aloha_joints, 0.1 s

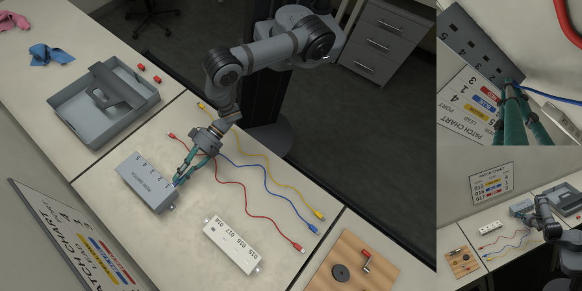R joints 6 72 81 114 9 -101 115, 428 -500 55, 54 -77 -34, -20 28 -94, 18. Torso joints 753. Base. Camera 778 -408 899, -47 8 -88, 21 98 -2
[0.108, 1.262, 1.417, 1.990, 0.154, -1.762, 2.011, 0.14, 0.753, 0.000, 0.000, 0.000]

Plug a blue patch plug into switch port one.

[0.125, 1.226, 1.419, 1.947, 0.147, -1.722, 2.011, 0.07, 0.753, 0.000, 0.000, 0.000]
